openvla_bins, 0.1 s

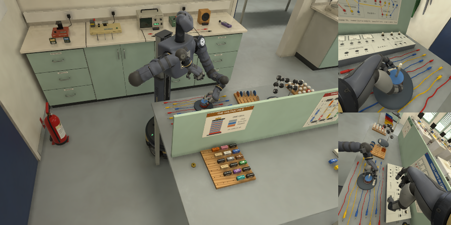R 175 -226 1511, -2 63 77, 99 12 -7, 40, tips 15 9 116, 15 85 117, 7 43 74, -10 40 66, -22 39 60. L 284 -92 1780, -74 50 45, -3 -70 71, 39, tips 15 -10 124, 15 -83 125, 6 -44 71, -10 -40 62, -21 -40 57. Base. Camera 1238, 3 -71 -70

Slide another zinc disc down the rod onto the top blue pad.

128 128 128 128 128 128 107 128 128 128 128 128 128 128 128 128 128 128 128 128 128 128 129 119 120 128 128 128 103 128 128 128 128 128 128 128 128 128 128 128 128 128 128 129 128 128 128
